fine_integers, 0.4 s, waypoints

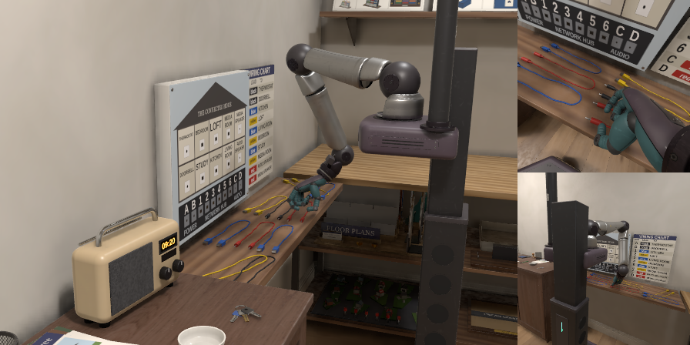R 357 -83 28, -4 39 -92, 100 8 0, 12, tips 17 28 106, 17 67 108, 6 43 74, -10 40 66, -21 39 60. Base. Camera -117 1757 624, 32 -92 -24, -94 -33 1
35739,-8274,2816,-19102,-20720,-3859,1209,1712,2791,10644,1726,6660,10773,614,4341,7431,-990,3997,6612,-2145,3927,5988,0,0,0

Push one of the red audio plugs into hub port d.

35667,-7518,-112,-19089,-20752,-3852,1236,1703,2784,10661,1681,6665,10771,606,4319,7406,-995,4002,6533,-2133,3878,5976,-21,-18,0
